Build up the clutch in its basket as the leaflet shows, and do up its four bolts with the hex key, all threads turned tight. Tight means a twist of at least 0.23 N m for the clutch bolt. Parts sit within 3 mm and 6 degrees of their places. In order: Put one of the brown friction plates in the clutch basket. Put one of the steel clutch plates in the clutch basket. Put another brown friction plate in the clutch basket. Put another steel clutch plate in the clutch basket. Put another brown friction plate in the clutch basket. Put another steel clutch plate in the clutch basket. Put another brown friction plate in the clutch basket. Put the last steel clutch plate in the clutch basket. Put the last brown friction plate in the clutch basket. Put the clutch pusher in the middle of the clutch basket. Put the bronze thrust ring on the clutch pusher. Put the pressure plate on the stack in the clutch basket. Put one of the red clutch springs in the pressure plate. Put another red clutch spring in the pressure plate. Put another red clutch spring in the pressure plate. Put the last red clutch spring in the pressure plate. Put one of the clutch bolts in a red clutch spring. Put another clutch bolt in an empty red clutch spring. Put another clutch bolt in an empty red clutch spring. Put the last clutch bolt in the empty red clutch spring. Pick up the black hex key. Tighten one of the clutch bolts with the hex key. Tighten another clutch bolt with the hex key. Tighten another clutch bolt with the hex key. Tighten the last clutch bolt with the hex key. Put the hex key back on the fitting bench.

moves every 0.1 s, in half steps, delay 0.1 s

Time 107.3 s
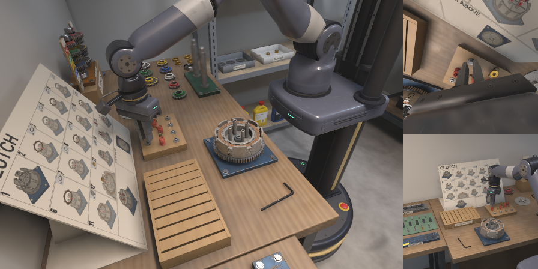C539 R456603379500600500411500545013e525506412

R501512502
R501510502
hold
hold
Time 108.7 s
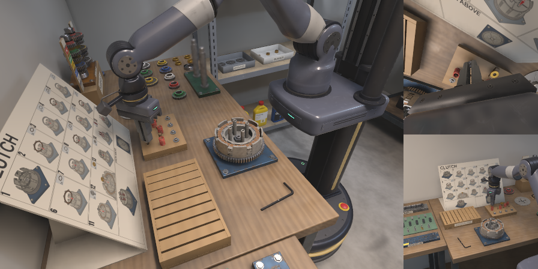C539 R457599379500600500411500545006e528502412

R589444491
R598446490
R602452490499500498500
R604458489
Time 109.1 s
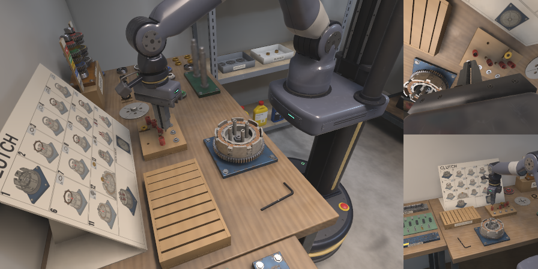C539 R477588376499600500411499545006e544488415

R602470490
R604480489
R604492489
R602500490
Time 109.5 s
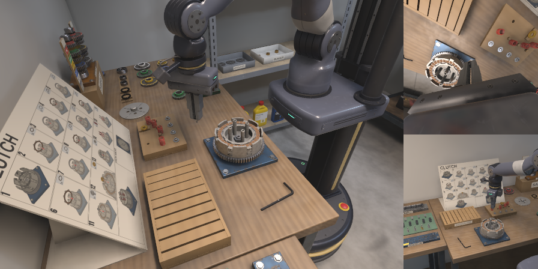C539 R499582373499600500411500545006e559479418

R595504490
R586508491
R556516495
R525522498
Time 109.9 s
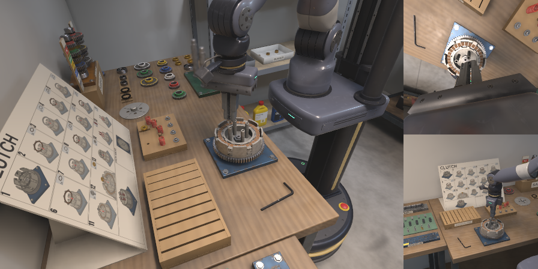C539 R519584371499600500411499545006e568476420

R506516501
R501506502
hold
hold
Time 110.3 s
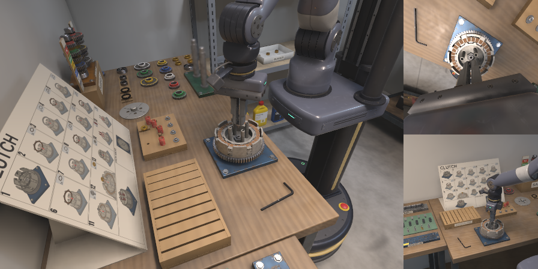C539 R520587371500600500411500545006e568476419

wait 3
R499500503
R499502503
R499504503
R501504502
R501506502
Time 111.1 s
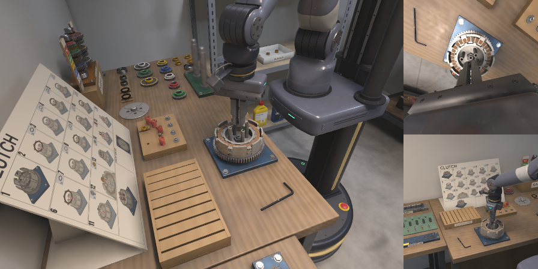C539 R520587371500600500411500545006e567477419

R501508502
R499508503
R499508503
R501508502
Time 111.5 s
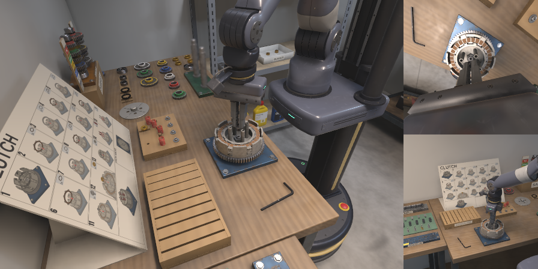C539 R520589371500600500411500545006e566477418

R501510502
R501510502
R501510502
R501508502
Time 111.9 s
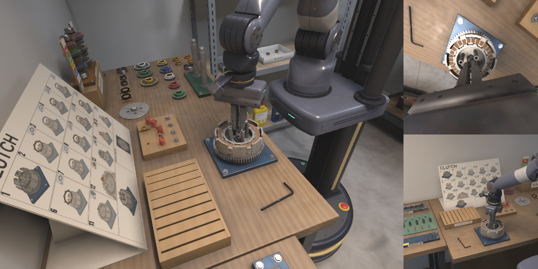C539 R520592371500600500411500545006e565478417

R501508502
R499510503
R499510503
R501508502
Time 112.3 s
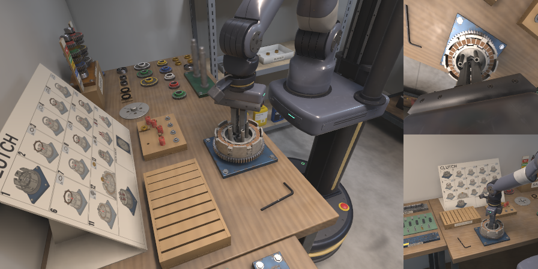C539 R520594371500600500411500545006e564478416

R500508500
R500510500
R501510502
R501506502
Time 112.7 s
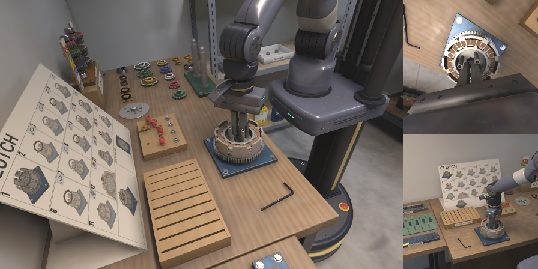C539 R520596371500600500411500545006e563479415

R499502503
R499500503500500500510
R501498502500500500506
hold
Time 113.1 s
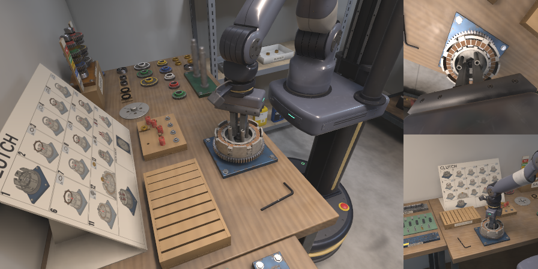C539 R520597371500600500411500545016e563479415

hold
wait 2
R499476503
R498450501500500500524
R492428495
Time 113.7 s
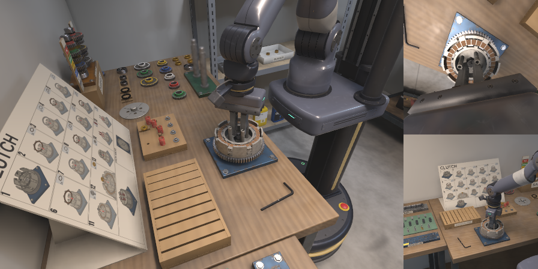C539 R520593371500600500411500545012e565478417

R482418490
R462410481
R444416479
R425448493
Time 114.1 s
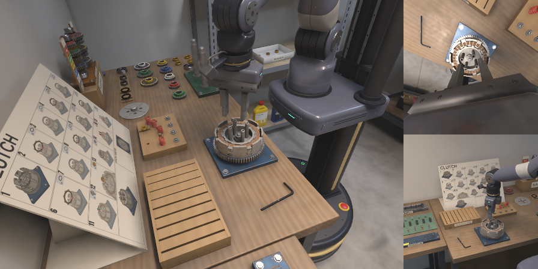C539 R514575368500600500411500545036e567476420

R414486517
R411518535
R412538544
R411546546
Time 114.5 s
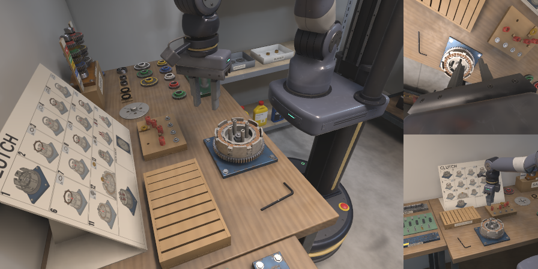C539 R496574371501600500411500545036e556481418

R413546545
R414544547
R415544549
R413546550
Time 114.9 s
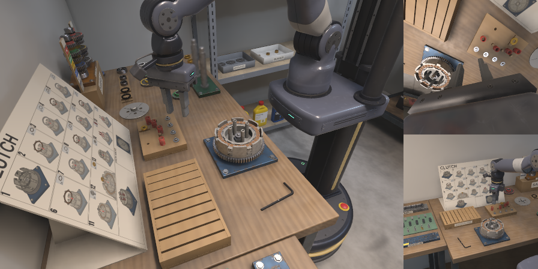C539 R476584381501600500411501545036e541489418

R414544547
R417542545
R424538541
R442530532
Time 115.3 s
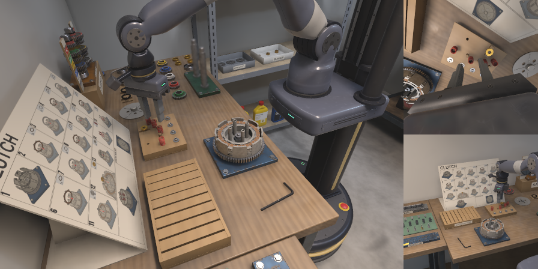C539 R458594391501600500411501545036e528500419

R462520522
R481510512
R496502505
hold
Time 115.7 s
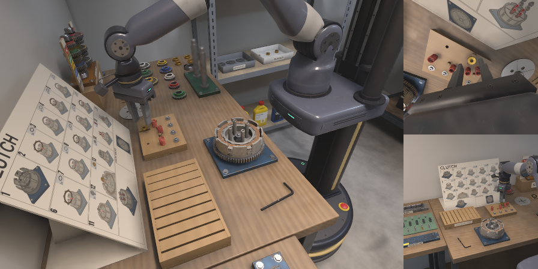C539 R450598395501600500411501545036e524504420

hold
R501498502
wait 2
R501510502500500500493
R501524502
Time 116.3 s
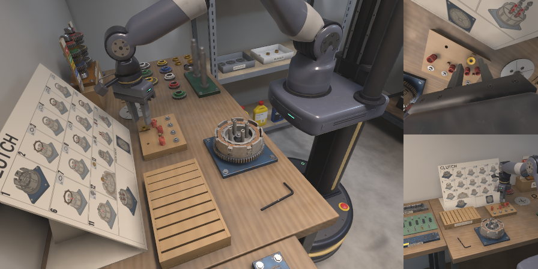C539 R450599395500600500411500545032e523504420

R502528503
R502522503
R501512502
hold
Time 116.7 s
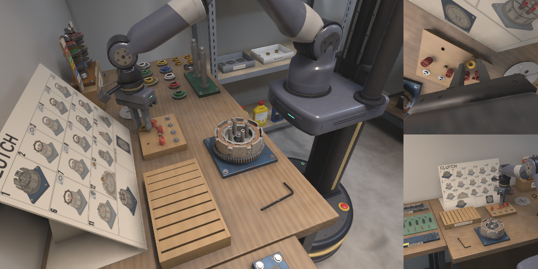C539 R450604395500600500411500545029e522506420

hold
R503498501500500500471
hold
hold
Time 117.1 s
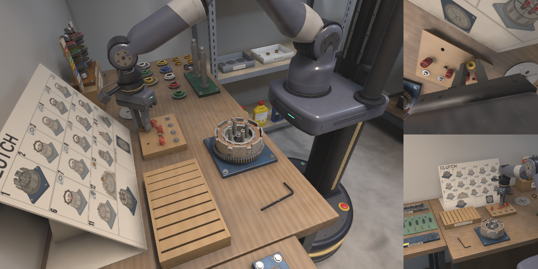C539 R450604395500600500411500545021e522506420

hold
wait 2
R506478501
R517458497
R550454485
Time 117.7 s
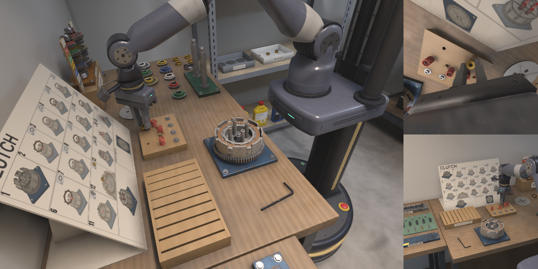C539 R452600395500600500411500545020e524503420

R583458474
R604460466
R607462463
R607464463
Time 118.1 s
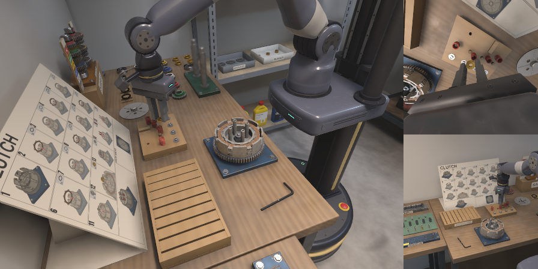C539 R472591388500600500411500545021e539490419

R610468464
R610474464
R605480465
R604484466
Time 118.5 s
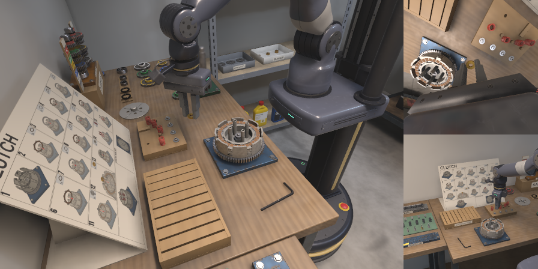C539 R495586380500600500411500545020e555481419

R604488466
R600492468
R591496471
R561508481
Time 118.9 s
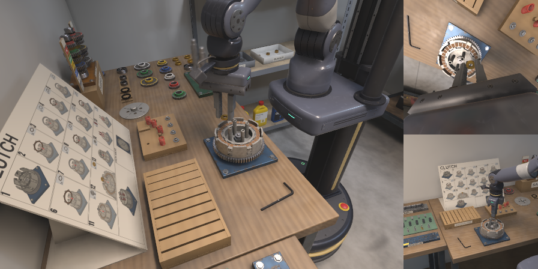C539 R516584372500600501411499545020e567476420

R528520492
R508516497
hold
hold
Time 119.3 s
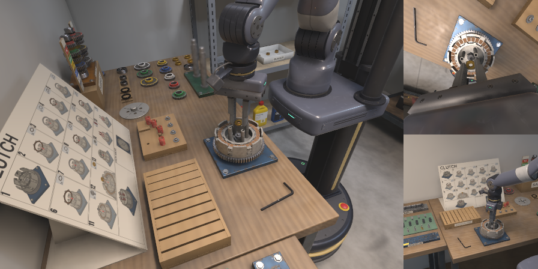C539 R520587371500600500411500545020e567476419

hold
hold
hold
R499500503
hold
R499500503
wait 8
R501500502
R501502502
R501504502
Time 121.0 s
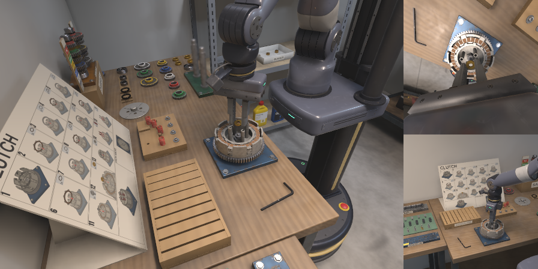C539 R520587371500600500411500545020e567477419

R501504502
R501504502
R499506503
R499508503
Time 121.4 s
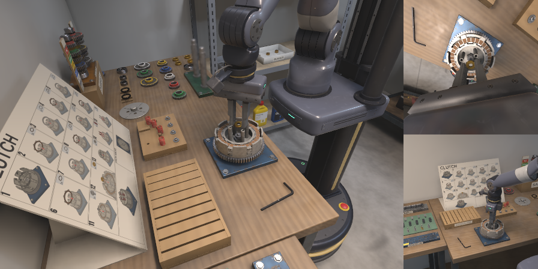C539 R520589371500600500411500545020e566477418

R501508502
R501508502
R501510502
R499510503
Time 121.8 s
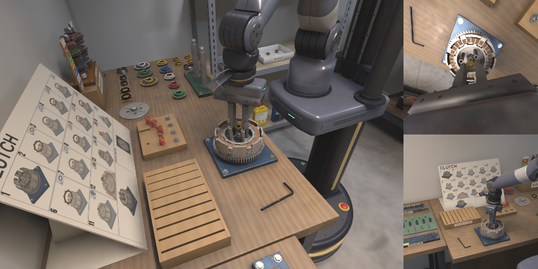C539 R520591371500600500411500545020e566477417

R499508503
R501508502
R501508502
R501508502
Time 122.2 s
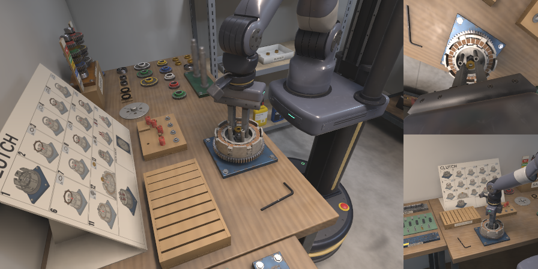C539 R520593371500600500411500545020e565478416

R501510502
R501510502
R501508502
R499508503
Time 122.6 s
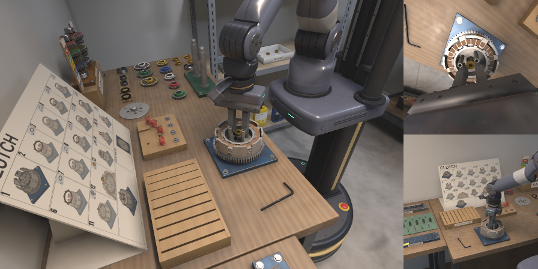C539 R520595371500600500411500545020e564479415

R499508503
R501506502
R501502502
hold
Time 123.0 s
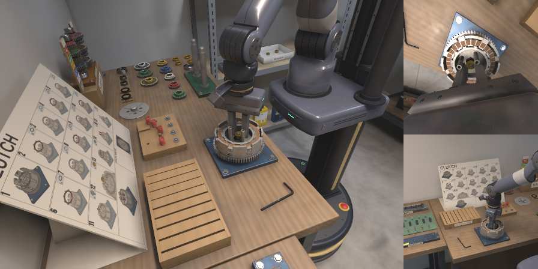C539 R520596371500600500411500545020e563479415

hold
R501500502498500501510
R501500502498500501505
hold
hold
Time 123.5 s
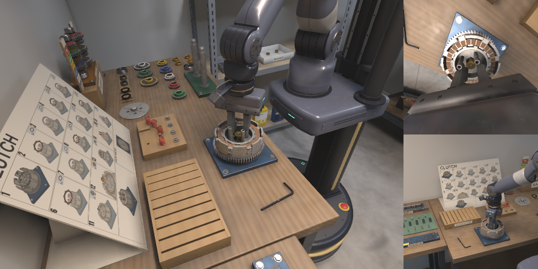C539 R520597371500600500411500545025e563479415

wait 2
R499474503
R498446504500500500516
R489424509
R478414518
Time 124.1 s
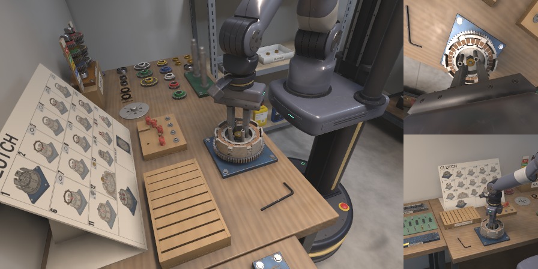C539 R520589371500600500411500545032e567476419

R459408533
R442418543
R425456554500498500500
R416498562
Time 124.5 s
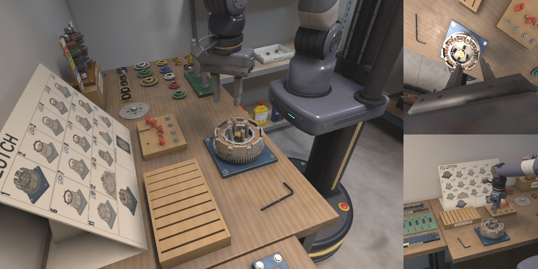C539 R509571378500600499410500545041e568475426

R411526565502498499500
R412536563
R415540563501498502500
R415538563
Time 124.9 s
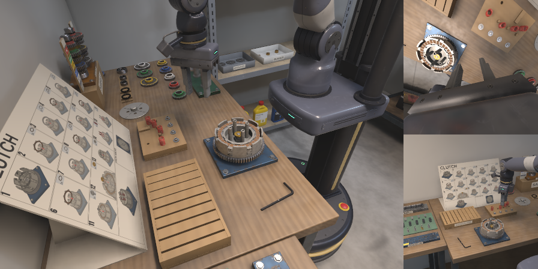C539 R490577392501600500410501543041e556479426

R415538563501498502500
R415540563
R415540563501498502500
R413538562
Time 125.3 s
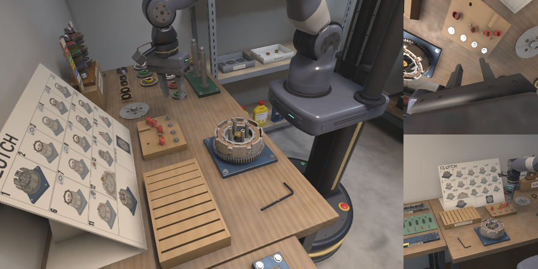C539 R472585406501600500409501542041e540487428

R415536560501498502500
R415538563
R415538563498498501500
R416538562
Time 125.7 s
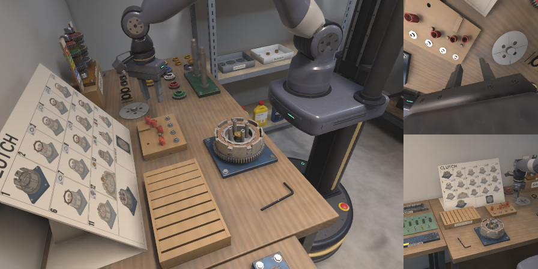C539 R453594419501600500409500541041e525498433

R420536560501498502500
R425534554
R441526544
R460516530
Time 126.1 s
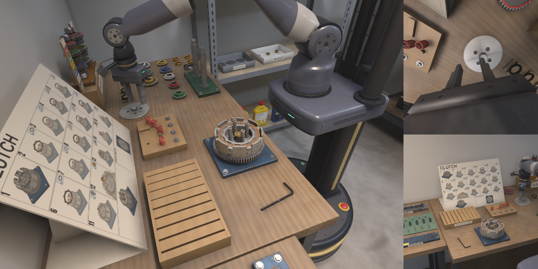C539 R436602431501600500408501540041e513513438

R481506514
R496502505
hold
hold
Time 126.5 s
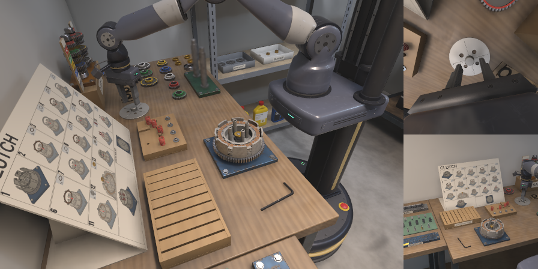C539 R432604434500600500408500540041e512516439

R502498499500498500500
hold
hold
hold
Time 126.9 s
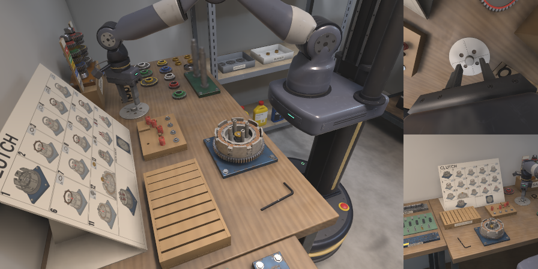C539 R432604434500600500408500539041e512516439

hold
hold
hold
hold
R502498499
hold
hold
R503498501
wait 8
R504512500500502500490
R503528498500504500500
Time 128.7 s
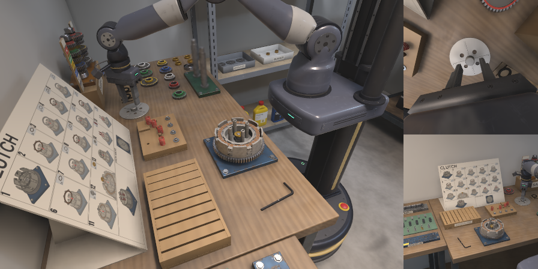C539 R432604434500600500408500539036e512516438

R503532498
R503526498
R504514500
hold
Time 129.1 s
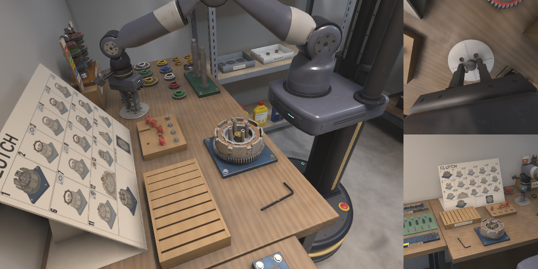C539 R432610434501600500409500540031e510518438

R501498502
R501498502498502501468
hold
R503498501500500500500
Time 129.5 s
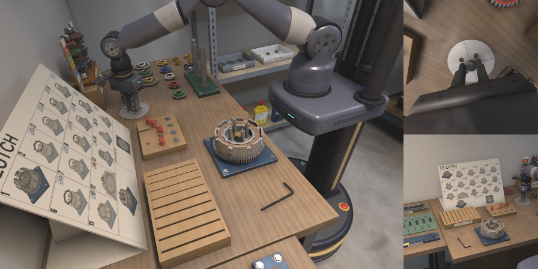C539 R432610434500600499409500541023e510518438

hold
hold
hold
R503476498
R510454494
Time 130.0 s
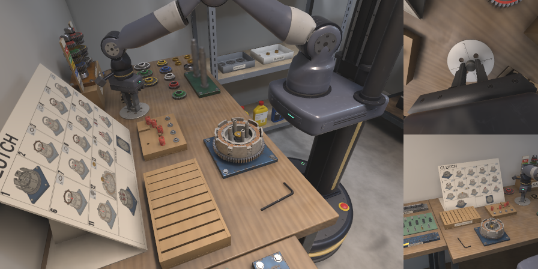C539 R433609433500600500409501541023e511517438

R530434481
R551426465
R564418455500502500500
R570418454
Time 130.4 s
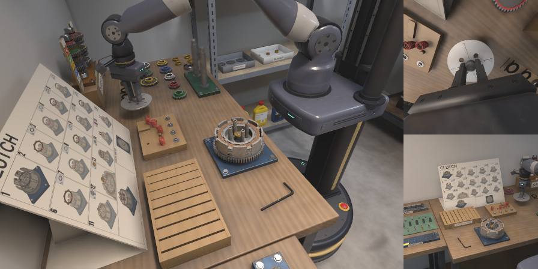C539 R442594427500600500409500541023e521503435

R572422453
R573426451
R579438446
R584456442500502500500
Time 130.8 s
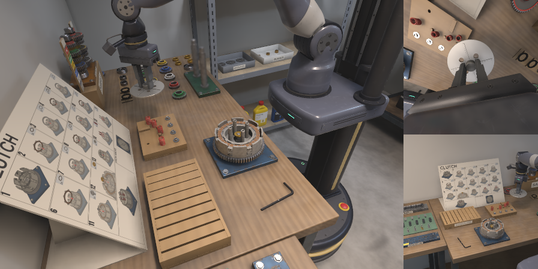C539 R458578416500600500409500542023e536489432

R588476440
R588490440
R588502440499502498500
R588508440
